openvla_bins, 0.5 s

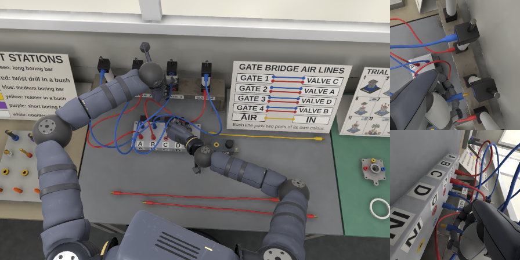R -64 -35 1226, 4 -66 75, -100 -9 -3, 2, tips 18 33 107, 18 55 109, 7 45 61, -10 43 55, -22 42 50. L -78 -161 1125, 65 -9 75, 70 -31 -64, 2, tips 18 -35 106, 19 -57 108, 6 -45 62, -10 -44 55, -22 -42 50. Base. Camera 1191, 0 -40 -92

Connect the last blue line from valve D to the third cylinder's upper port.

128 128 128 128 128 128 0 128 128 128 128 128 128 128 128 129 128 128 128 128 128 128 128 128 128 128 128 128 0 128 128 128 128 128 128 128 128 128 128 128 128 128 128 128 128 128 128
